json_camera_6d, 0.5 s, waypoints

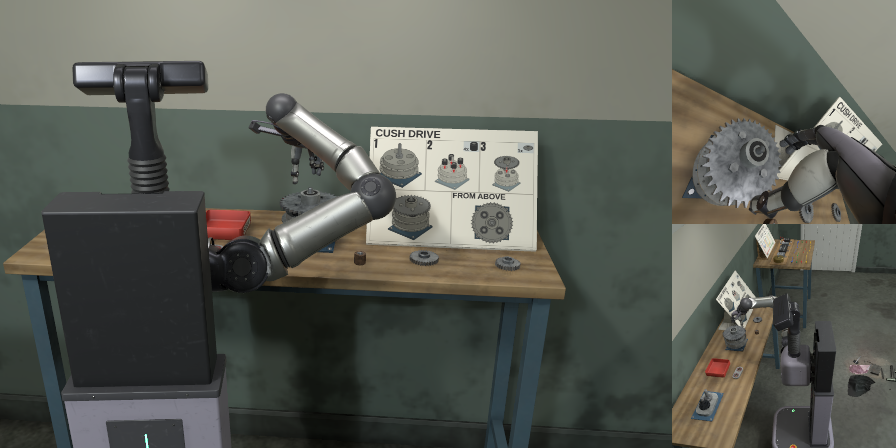R -71 -117 1544, -1 92 40, 59 -31 74, 67, tips 13 -1 105, 20 80 106, 6 79 105, -9 34 55. Base. Camera 1515, 1 -92 -39
{"arm": {"position": [-0.071, -0.117, 1.544], "rotation": [-0.808, -0.242, 0.538, 0.590, -0.315, 0.744], "gripper": 0.067, "thumb": [0.013, -0.001, 0.105], "index": [0.020, 0.080, 0.106], "middle": [0.006, 0.079, 0.105], "ring": [-0.009, 0.034, 0.055]}, "base": [0.000, 0.000, 0.000]}

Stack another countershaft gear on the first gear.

{"arm": {"position": [0.136, -0.080, 1.516], "rotation": [-0.636, -0.307, 0.708, 0.772, -0.250, 0.585], "gripper": 0.068, "thumb": [0.013, -0.001, 0.105], "index": [0.020, 0.079, 0.106], "middle": [0.006, 0.078, 0.105], "ring": [-0.009, 0.034, 0.054]}, "base": [0.000, 0.000, 0.001]}
